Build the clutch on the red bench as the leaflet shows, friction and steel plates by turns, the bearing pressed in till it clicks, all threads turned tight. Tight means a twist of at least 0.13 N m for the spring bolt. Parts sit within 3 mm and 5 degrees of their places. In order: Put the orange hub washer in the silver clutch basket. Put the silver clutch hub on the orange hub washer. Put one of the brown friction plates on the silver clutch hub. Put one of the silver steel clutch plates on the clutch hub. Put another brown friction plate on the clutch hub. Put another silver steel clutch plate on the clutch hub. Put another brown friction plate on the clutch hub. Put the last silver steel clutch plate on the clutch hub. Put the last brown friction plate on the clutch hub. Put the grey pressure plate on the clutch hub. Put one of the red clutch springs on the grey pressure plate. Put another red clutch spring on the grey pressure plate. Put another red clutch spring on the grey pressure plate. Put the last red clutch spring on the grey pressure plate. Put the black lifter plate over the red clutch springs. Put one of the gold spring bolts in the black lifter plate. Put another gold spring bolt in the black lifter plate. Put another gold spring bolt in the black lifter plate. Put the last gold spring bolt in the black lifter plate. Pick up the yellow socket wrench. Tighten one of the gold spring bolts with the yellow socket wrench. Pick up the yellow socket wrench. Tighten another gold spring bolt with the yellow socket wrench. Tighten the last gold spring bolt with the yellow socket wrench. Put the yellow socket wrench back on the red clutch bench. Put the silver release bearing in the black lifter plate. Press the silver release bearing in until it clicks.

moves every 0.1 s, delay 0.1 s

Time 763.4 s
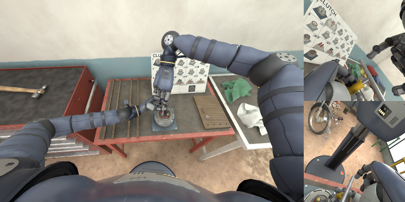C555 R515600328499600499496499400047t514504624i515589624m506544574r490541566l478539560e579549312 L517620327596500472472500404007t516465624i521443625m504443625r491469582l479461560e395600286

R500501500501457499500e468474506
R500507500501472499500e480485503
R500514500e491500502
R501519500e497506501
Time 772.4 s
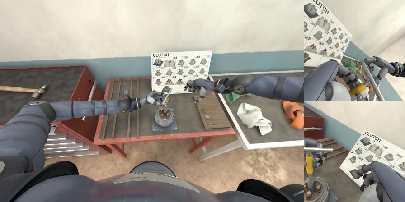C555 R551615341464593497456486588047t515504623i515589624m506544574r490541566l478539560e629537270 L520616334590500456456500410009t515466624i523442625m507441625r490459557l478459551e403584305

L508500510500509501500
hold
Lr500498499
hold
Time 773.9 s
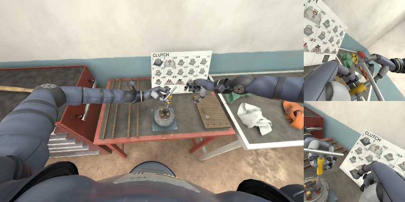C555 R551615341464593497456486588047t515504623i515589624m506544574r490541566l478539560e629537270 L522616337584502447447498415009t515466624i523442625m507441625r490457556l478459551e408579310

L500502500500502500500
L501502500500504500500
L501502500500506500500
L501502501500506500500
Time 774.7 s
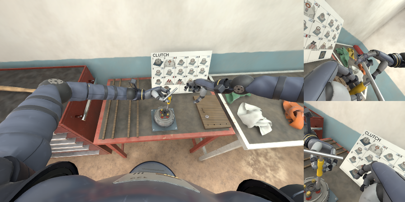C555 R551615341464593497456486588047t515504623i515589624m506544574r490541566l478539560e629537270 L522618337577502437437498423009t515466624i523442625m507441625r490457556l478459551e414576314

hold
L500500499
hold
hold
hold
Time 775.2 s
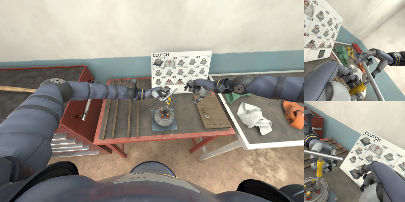C555 R551615341464593497456486588047t515504623i515589624m506544574r490541566l478539560e629537270 L522618337577503436436498423009t515466624i524442625m507441625r490457556l478459551e414576314

R496493497498500496500e499495501 Lt502485495i499506498m499508496
R492484495496499492500e498492502 Lt501495499i500502500m500503499
R489475493494498488500e495489505 Lt500501500i500499500m500499500
R487471491493498485500e492488509 Lt500502500i500498500m500498500
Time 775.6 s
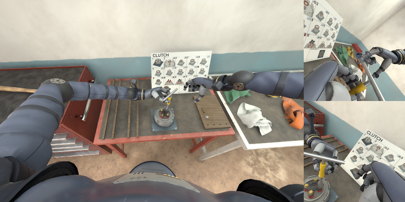C555 R548609339474596492453495588047t515504623i515589624m506544574r490541566l478539560e627535272 L522619337577503436436498423012t515467624i524441625m507440625r490457556l478459551e414577314

R484471488493498484500e488484514 Lt500503500i500497500m500497500
R480474485492498484500e482477519 L500500500t500503500i500496500m500496500
R474482479493498485500e475473523 L502501498500500499500r500501501l500500501
R469491474494498487500e471473524 L503501496500500498500r500502504l500501503
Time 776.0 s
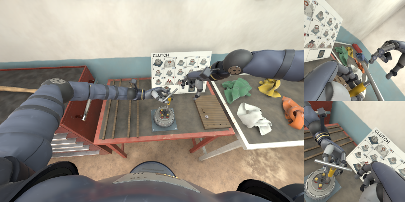C555 R541599332497598481452515587047t515504623i515589624m506544574r490541566l478539560e620526279 L523619337577502436436498423019t515471624i524437625m507436625r490457556l478459551e414577314

R467497471495498489500e467476525 L503500495500500498500r500501503
R468499471495498490500 L503500495500500498500r500502506l501502505
R473500476496499492500 Li499499500r500501504l500500504
R480501482497499494500 L501500499r500500504l500500503
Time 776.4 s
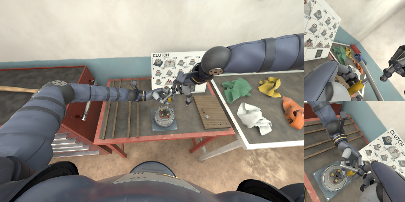C555 R529598320512596475454528584047t515504623i515589624m506544574r490541566l478539560e607517289 L524619335576500436436500424020t515471624i524436625m507436625r490460562l478461556e415579314

R490500491498500497500 Lr500500502l500500502
R497500497499500499500 Lr500500502
L501500499r500500502l500500501
Lr500500502l501500501
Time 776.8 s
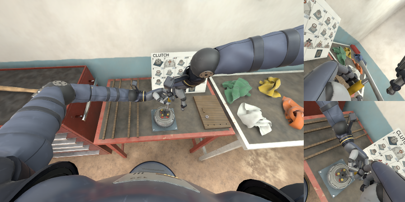C555 R526598318515595473454531583047t515504623i515589624m506544574r490541566l478539560e603515291 L524619335577500436436500423020t515471624i523435625m507436625r490459565l478461558e415579314

Lt501493500i498507500m497507500r500505503
Lt501491500i498508500r500504503
Lm498506500r500504504
Lr500503505
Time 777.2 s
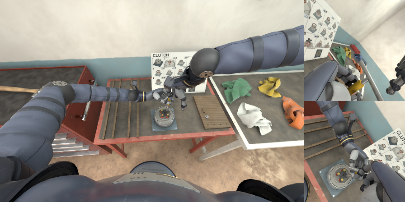C555 R526598318515595473454531583047t515504623i515589624m506544574r490541566l478539560e604515291 L524619335577500436436500423006t516463625i521442625m504442626r490464569l479461559e415579314

Lr500503505
L500500500r500503505
Lr500502505
Lr501502506
Lr501502506
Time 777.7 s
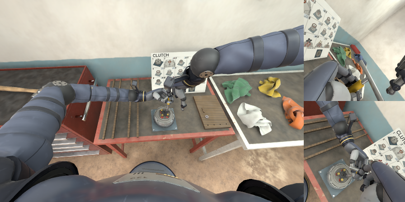C555 R526598318515595473454531583047t515504623i515589624m506544574r490541566l478539560e603515291 L524619335577500436436500423004t516462625i521443625m504443626r490468577l479461559e415579314

hold
hold
hold
R500504500
R500508500
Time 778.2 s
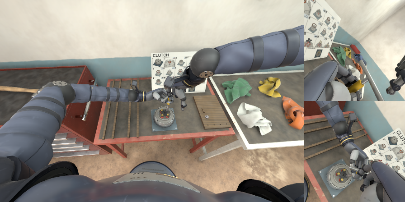C555 R526598318515595473454531583047t515504623i515589624m506544574r490541566l478539560e603516291 L524619335577500436436500423004t516462625i521443625m504443626r491470582l479461559e415579314

R500511499
R499510500
R496508501
R491504504500499500500
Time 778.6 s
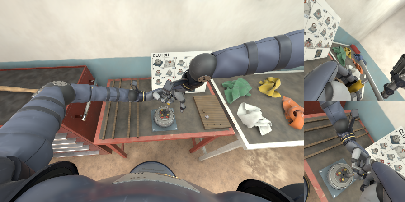C555 R525603318515595473454531583047t515504623i515589624m506544574r490541566l478539560e602518293 L524619335577500436436500423004t516462625i521443625m504443626r491470582l479461559e415579314

R484502513500493500500e484500511
R480501524500487500500
R487500534500484500500i500501500
R500500539500483500500
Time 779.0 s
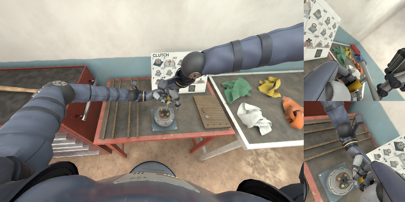C555 R519603325518595475444531577047t515504623i515588624m506544574r490541566l478539560e596520298 L524619335577500436436500423004t516462624i521443625m504443626r491470582l479461559e415579314

R516500537500483501500
R528500531500484501500 Li499500500r499500501
R537500518501484500500i500501500e523513490 Li499501500
R539500505501483500500e527510484 Li499503500r499499502
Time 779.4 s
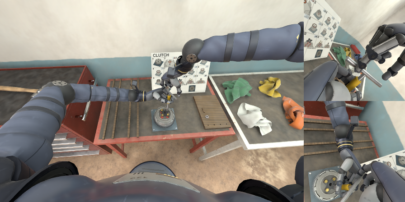C555 R527603340523595479427531561047t515504623i515590624m506544574r490541566l478539560e602527297 L524619335577500436436500423005t516462624i521442626m504443626r491470582l479461559e415579313

R535500491501483500500e529508480 Li500504499r500499501
R528500479500483500500i500499500e527507479
R516500471500483500500e521504482 Lr501500499
R503500468500484500500 Li501500499
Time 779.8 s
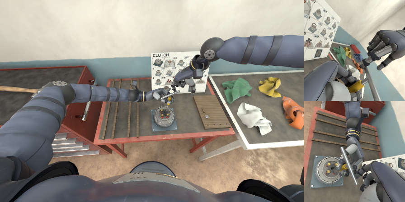C555 R541604335527595487414530541048t515504623i515590624m506544574r490541566l478539560e613530289 L524619335576500436436500424004t516462625i521445625m504443626r491469583l479461559e415579314

R487500472500484499500t499500500 Li501498500
R475500480499484499500i500499500 Lt499498499i501496500
R466500493499483500500i500499500 Lt499497499i500497501
R464500506499483500500e471499525 Li500500501
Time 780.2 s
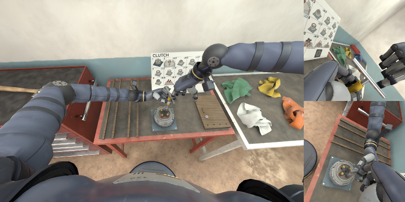C555 R533604325530595495406531516047t514504623i515588624m506544574r490541566l478539560e610531293 L524619335577500436436500423004t515461624i522442625m504443626r491469582l479461559e415579314

R468500520500484500500
R476500531500484500500 Lt501500501i499502500
R490501539500484501500i500501500 Lt501501501
R503501541500483501500
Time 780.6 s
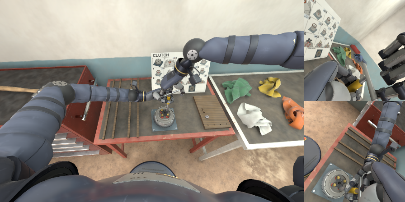C555 R523604335531595501405531495047t514504623i515588624m506544574r490541566l478539560e597534303 L524619335577500436436500423003t515461624i521443626m504443626r491469582l479461559e415579314

R517500536501483500500i500501500 Lt500501500
R527500527501484500500e501508501 Lt500501500i501501499r499501500
R533500513501484500500e510503495
R535500499500483500500 Li501502498
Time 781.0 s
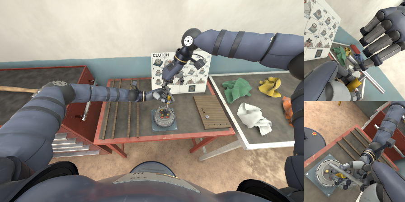C555 R530604349529595509409530473048t514504623i515590624m506544574r490541566l478539560e597538303 L524619335576500436436500424004t515462625i521443625m504443626r491470582l479461559e415579313

R529500485500483500500i500499500
R520500476500484500500 Li499501500
R505500470500484499500i500499500 Li498500501r501499500
R491500468500483499500i500499500e503496497 Lt500499499i498501501
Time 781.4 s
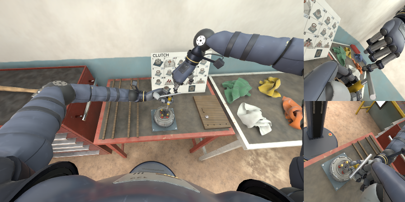C555 R541604342526595516418530452047t514504623i515589624m506544574r490541566l478539560e605539299 L524619335576500436436500424004t515463625i521443625m504443626r490470582l479461559e415579314

R476500474500483500500e492496505 Lt500498499i498501501
R466500484500484500500e481499513 Lt500497499i500500501
R461500498499484500500e469501520 Lt500497499i501499500
R461500511499484500500i500501500e460502523
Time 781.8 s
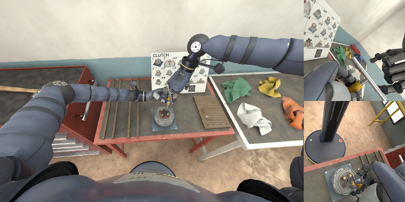C555 R530604333522595522433531433047t514504623i515588624m506544574r490541566l478539560e597538304 L524619335577500436436500423003t515461624i520444626m504443626r491469582l479461559e415579314

R468500524500483500500e459504521 Lt500499500
R477500533501483500500e462507517 Lt500502501
R492500537500484500500e468508513
R505500537500484500500e478506507
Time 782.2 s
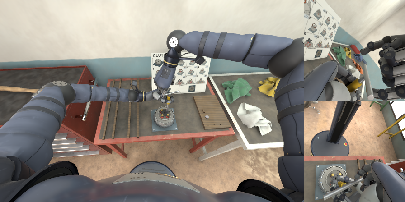C555 R518604344516595526451531418047t514504623i515589624m506544574r490541566l478539560e581541311 L524619335577500436436500423003t515461624i521443626m504443626r491469582l479461559e415579314

R519500530501484500500e491504503
R528501519501483500500e503501499 Li501502499r499501501
R532500504501483500500 Li501503499
R530499490500484500500 Li501504498
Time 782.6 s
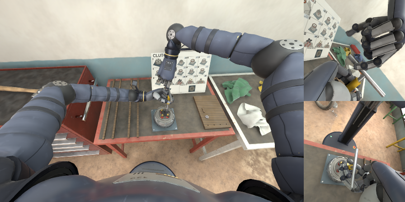C555 R526604355508595529473531409047t514504623i515590624m506544574r490541566l478539560e582542311 L524619335576500436436500424004t515462625i521443625m504443626r491470583l479461559e415579313

R522499476500484500500
R511500468500483500500 Li499502499r501500499
R496500465500483499500e512494494 Li498500501
R483500467500485499500e501495499 Lt500498499i498498502
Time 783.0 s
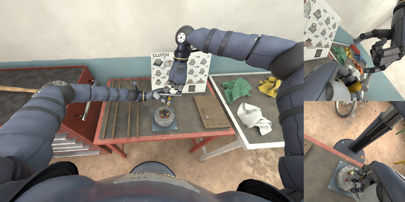C555 R533604345500595531496531405047t514504623i515589624m506544574r490541566l478539560e591540307 L524619335576500436436500424004t515463625i521445624m504443626r491470583l479461559e415579314

R471500475500490500500e488497505 Li498497502
R466502485497496500500i501500500e476500510 Lt500497499i500498501
R470506499486499499500 Lt500498499i501500499
R478510509475501498500 Lt500499500
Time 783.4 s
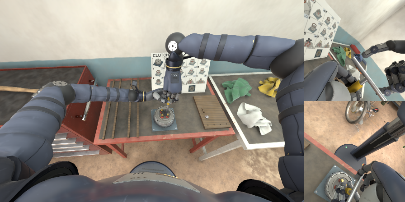C555 R521605336498596528508528404047t514504623i516589624m506544574r490541566l478539560e582541311 L524619335577500436436500423003t515461624i520442626m504443626r491470582l479461559e415579314

R490509511477516501500i500501500 Lt500501500
R503506507486535502500e508516499 Lt500502501
R512502502494545501500i499500500e533504491
R513500497499547500500
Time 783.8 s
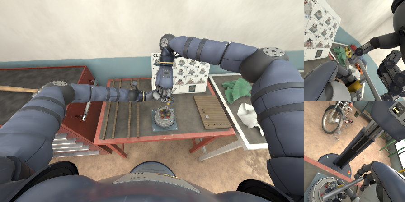C555 R519608338500600500475500403047t514504623i516590624m506544574r490541566l478539560e581548311 L524619335577500436436500423004t515462624i521443625m504443626r491470582l479461559e415579313

R511499495501548500500
R508499494501548501500e552495475 Lr500499500
R504499496500548501500t499500500e544491475
R502499498500548500500t501500500e536488476
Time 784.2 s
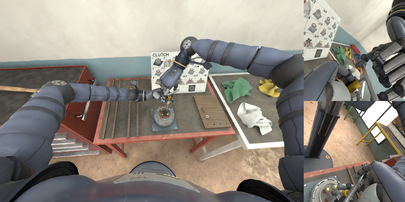C555 R523608337500600500419500442047t514504623i515589624m506544574r490541566l478539560e600547302 L524619335577500436436500423004t515462625i521443625m504443626r491470582l479461559e415579313

R501500499500547500500t501500500
R500499499501547501500t501500500e523478479
R499499499501542501500
R499499499501535501500
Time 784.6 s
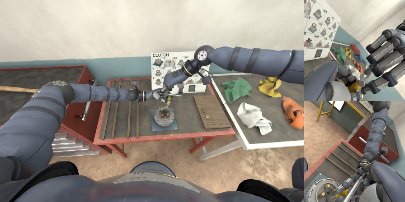C555 R523608337500600499400500507047t514504623i515589624m506544574r490541566l478539560e610538294 L524619335577500436436500423004t515462625i521443625m504443626r491469582l479461559e415579314

R499499499501531500500e495460493
R500500499500529500500
R500499499500526500500e488470498
R499500499499524500500e498494499
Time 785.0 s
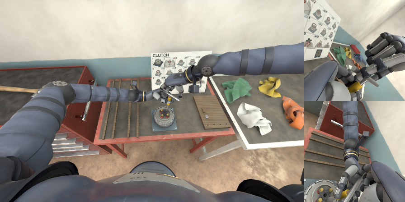C555 R523608336500600500413500550047t514504623i515589624m506544574r490541566l478539560e607523292 L524619335576500436436500424004t515462625i521443625m504443626r491469582l479461559e415579314

R500500500500524500500e506514501
R501501500500530500500e509530504
R501500501500539500500t499500500
R500499501501534500500t501500500
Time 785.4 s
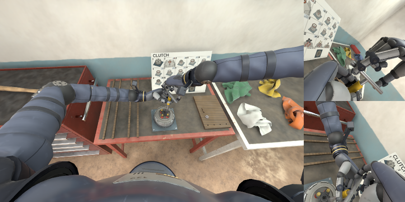C555 R523609336500600499440501580047t514504623i515589624m506544574r490541566l478539560e609532294 L524619335577500436436500423005t515463625i521443625m504443626r491469582l479461559e415579314

R498498501501517500500t501500500
Rt501500500
hold
hold
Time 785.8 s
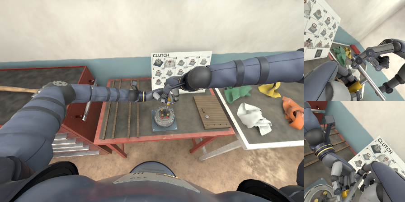C555 R523608336500600500460500592047t515504623i515589624m506544574r490541566l478539560e608533295 L524619335577500436436500423005t515462625i521443625m504443626r491469582l479461559e415579314

hold
hold
R499500500500519500500
R500500500500535500500
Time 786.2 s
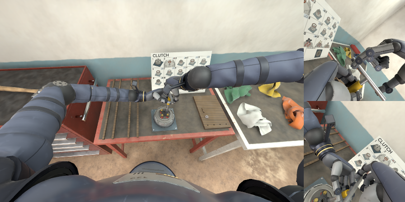C555 R523608337500600500463500593047t515504623i515589624m506544574r490541566l478539560e606533297 L524619335577500436436500423005t515462625i521443625m504443626r491469582l479461559e415579314

R499500500500527500500
R499500500500511500500
hold
hold
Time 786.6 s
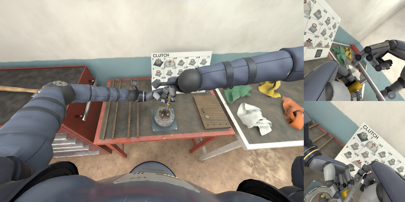C555 R523608337499600500494500600047t515504623i515589624m506544574r490541566l478539560e602534300 L524619335577500436436500423005t515462625i521443625m504443626r491469582l479461559e415579313

hold
hold
R499500500
R499500500
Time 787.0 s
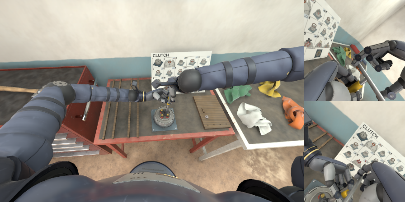C555 R523608337499600500494500600047t515504623i515589624m506544574r490541566l478539560e601535300 L524619335577500436436500423005t515462625i521443625m504443626r491469582l479461559e415579314

hold
hold
hold
R500500500500520499500e481499511
R500500500500536499500
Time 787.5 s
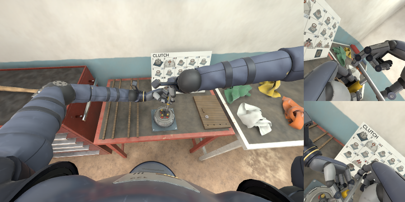C555 R523608337499600500497500600047t515504623i515589624m506544574r490541566l478539560e598534302 L524619335577500436436500423005t515462625i521443625m504443626r491469582l479461559e415579314

R498500499500527500500
R498500500500511500500
hold
hold
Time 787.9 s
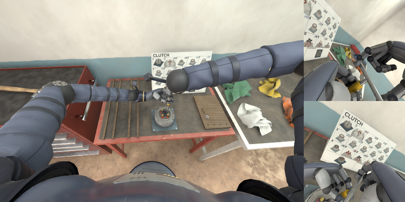C555 R523608336500600500529500596047t515504623i515589624m506544574r490541566l478539560e593535305 L524619335577500436436500423005t515462625i521443625m504443626r491469582l479461559e415579313

hold
hold
hold
R500500500500519500500e482500508
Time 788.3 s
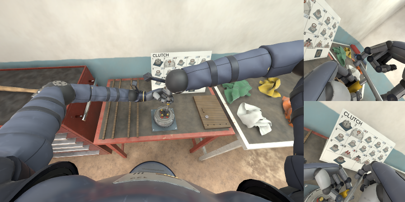C555 R523608337500600500529500596047t515504623i515589624m506544574r490541566l478539560e592535305 L524619335577500436436500423005t515462625i521443625m504443626r491469582l479461559e415579314

R501500500500535500500
R499500499500527500500
R498500500500511499500
hold
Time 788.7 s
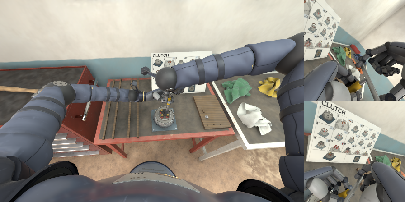C555 R523609336499600500559501581047t515504623i515589624m506544574r490541566l478539560e585536309 L524619335576500436436500424005t515462625i521443625m504443626r491469582l479461559e415579313

R501500499500500500500t499500500
R501500499500503500500
R500500500500519500500t500500499e485501505
R499500500500534500500t501500500e473493507
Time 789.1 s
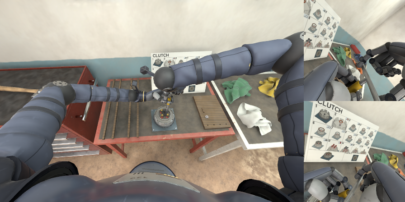C555 R523609337500600500564500577047t514504623i515589624m506544574r490541566l478539560e581537310 L524619335577500436436500423005t515462625i521443625m504443626r491469582l479461559e415579314

R499500500500526500500
Rt498500500
R501499500500502500500
Rt501500500
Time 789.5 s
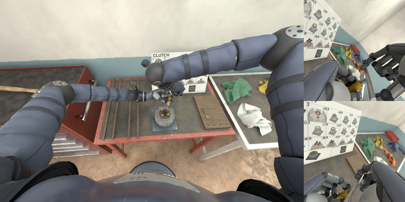C555 R523608336500600500583500555047t513504623i515589624m506544574r490541566l478539560e577535311 L524619335577500436436500423005t515462625i521443625m504443626r491469582l479461559e415579314

hold
hold
Rt500501500
Rt499500500
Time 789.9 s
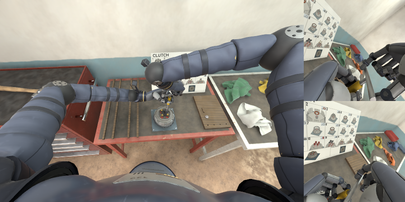C555 R523608337500600500583500555047t514504623i515589624m506544574r490541566l478539560e577535311 L524619335577500436436500423005t515462625i521443625m504443626r491469582l479461559e415579314

hold
R500500500500508500500t501500500e495498501
R500500500500527500500
R499500500500533500500e483502504
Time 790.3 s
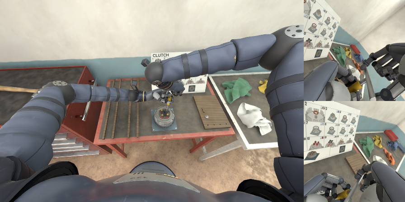C555 R522608337500600500588500547047t514504623i515589624m506544574r490541566l478539560e573536312 L524619335577500436436500423005t515462625i521443625m504443626r491469582l479461559e415579314

R499500500500520500500t501500500
hold
hold
hold
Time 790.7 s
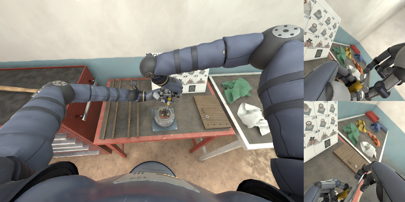C555 R523608336500600500597500523047t514504623i515589624m506544574r490541566l478539560e571535312 L524619335577500436436500423005t515462625i521443625m504443626r491469582l479461559e415579314

hold
hold
R500500500499519500500e486488500
R500500500499536500500e478484500
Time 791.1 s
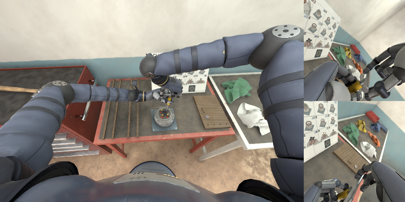C555 R523608336499600500599501513047t514504623i515589624m506544574r490541566l478539560e569534313 L524619335577500436436500423005t515462625i521443625m504443626r491469582l479461559e415579314

R499499500500528500500
hold
R501500500
R502500500500500500500
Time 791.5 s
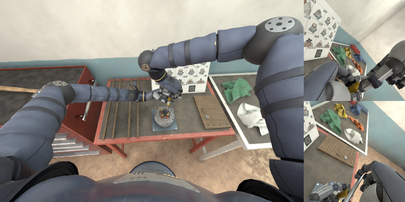C555 R523608336500600500599500489047t514504623i515589624m506544574r490541566l478539560e566532312 L524619335577500436436500423005t515463625i521443625m504443626r491469582l479461559e415579313

Rt500500499
Rt499500500
Rt498500500
R500498500500495500500t499500500
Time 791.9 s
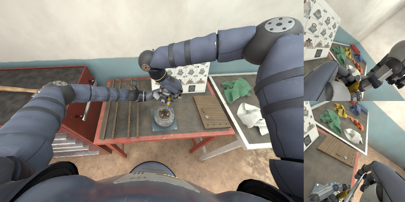C555 R523608337500600500599500489047t513504623i515589624m506544574r490541566l478539560e565532313 L524619335577500436436500423005t515462625i521443625m504443626r491469582l479461559e415579314

R500495499500486500500t501500500
R500488499500484500500t503500500
R500479499500491500500
R500479500500486500500
